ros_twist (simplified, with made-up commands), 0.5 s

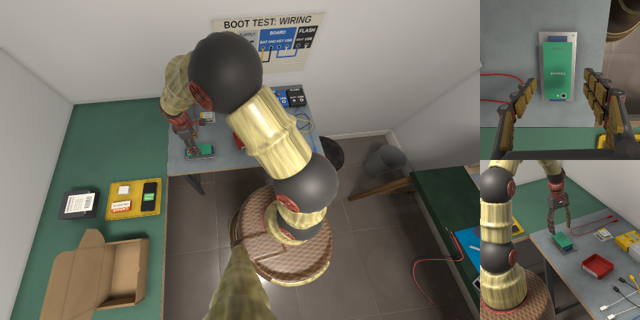R 478 290 104, -2 -7 -100, -100 8 2, 80. Camera 33 181 878, 37 -10 -92, -24 -97 0

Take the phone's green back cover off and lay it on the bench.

twist: {linear: {x: 0.006, y: 0.001, z: -0.026}, angular: {x: 0.09, y: -0.03, z: -0.09}}
gripper: {position: 0.080}
